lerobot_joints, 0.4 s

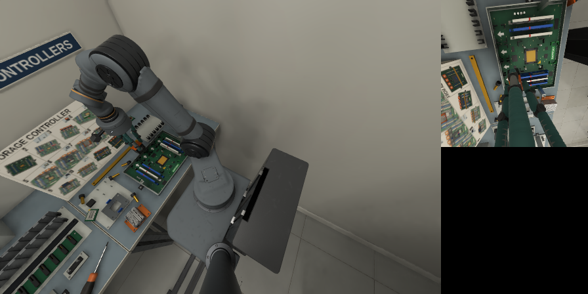R joints 40 -54 23 107 -16 59 52, 511 -17 142, -2 0 -100, -81 -59 1, 36. Torso joints 791. Base. Camera -27 110 752, 25 -44 -86, -87 -49 0
{"j1.pos": 39.9, "j2.pos": -53.9, "j3.pos": 23.1, "j4.pos": 107.2, "j5.pos": -15.5, "j6.pos": 59.1, "j7.pos": 51.8, "grip.pos": 28, "t1.pos": 791.2, "forward.pos": 0.0, "left.pos": 0.0, "turn_left.pos": 0.0}

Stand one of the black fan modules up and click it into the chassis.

{"j1.pos": 33.8, "j2.pos": -54.2, "j3.pos": 32.4, "j4.pos": 104.7, "j5.pos": -12.7, "j6.pos": 50.3, "j7.pos": 66.2, "grip.pos": 22, "t1.pos": 791.2, "forward.pos": 0.0, "left.pos": -0.1, "turn_left.pos": 0.0}
